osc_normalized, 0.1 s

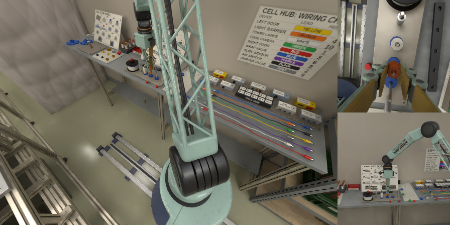R 651 -470 89, 0 0 -100, 2 -100 0, 27. Base. Camera 25 148 612, 37 -51 -77, -81 -59 0

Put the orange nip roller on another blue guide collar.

[0.000, -0.001, -0.036, 0.000, 0.000, 0.000, 0.81, 0.000, 0.000, 0.000]
